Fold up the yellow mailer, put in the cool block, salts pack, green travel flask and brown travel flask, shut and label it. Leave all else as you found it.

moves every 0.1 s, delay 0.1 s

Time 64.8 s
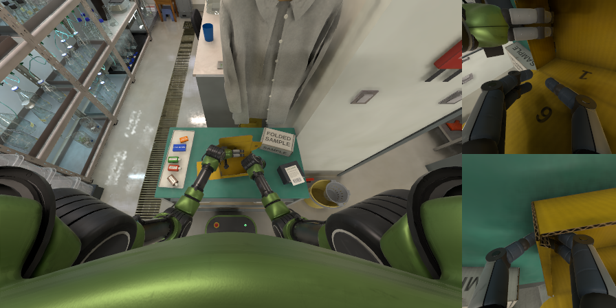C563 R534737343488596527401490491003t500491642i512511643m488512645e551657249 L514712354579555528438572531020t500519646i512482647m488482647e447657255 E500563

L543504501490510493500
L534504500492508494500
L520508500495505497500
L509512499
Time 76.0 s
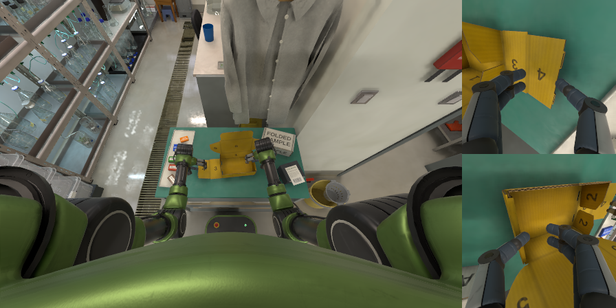C563 R529719346457590508410458485027t500476646i512520646m488520646e552657254 L451730340547588505412547491047t500535646i512471647m488471647e443657255 E500563

Rt500482503 L526475502500500494500t500490498
L527481503500500495500
Rt500483503 L509491501500500495500
Rt500483504 L483501498501500495500t500499500
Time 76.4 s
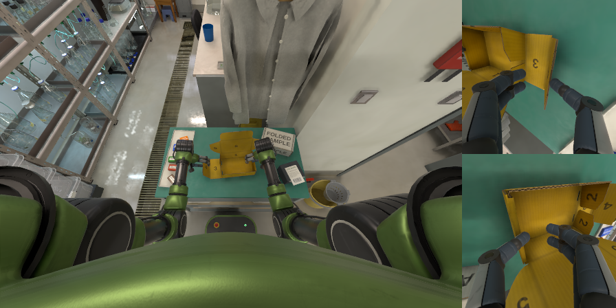C563 R529719346457590508410458485026t500477646i512520646m488520646e552657255 L458721341553585506416553491037t500525644i512471647m488471647e443657254 E500563

Rt500483504 L464513496501500495500t500501501
Rt500483504 L460525496500500496500t500502501
L471531497500500497500t500503501
L486533499500500498500t500504500
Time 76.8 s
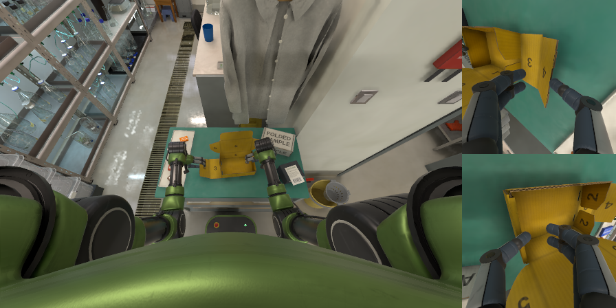C563 R529719346457590508410458485025t500478646i512520646m488520646e552657255 L449724340558581506419558492038t500526645i512471647m488471647e442657254 E500563

Rt500483503 L504526501501500495500
L516515502501500491500
L522496503501500490500t500501500
Rt500484502 L522480503501500492500
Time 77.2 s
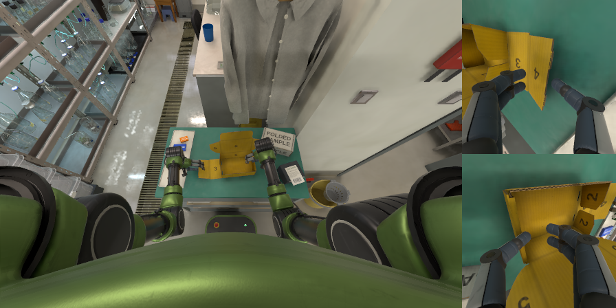C563 R529719346457590508410458485025t500478646i512520646m488520646e552657254 L448734340564577506423564492041t500529645i512471647m488471647e441657256 E500563

L517477502
hold
L505495500500500499500
L502499500
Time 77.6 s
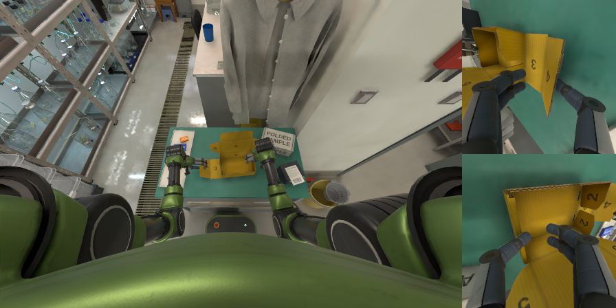C563 R529720346457590508410458485025t500478646i512520646m488520646e552657254 L454728341569572507428569493042t500530645i512471647m488471647e442657255 E500563

Rt500485503
hold
L508488501500500498500t500500501
L517470502500500497500
